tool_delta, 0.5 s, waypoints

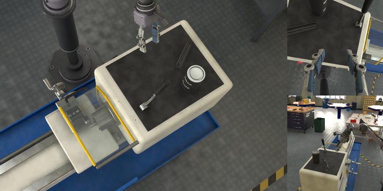R 111 1162 553, 15 89 -43, -69 -22 -69, 54. Camera 2454, 7 95 29, 100 -8 0

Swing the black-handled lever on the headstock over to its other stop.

R597571530473550500500
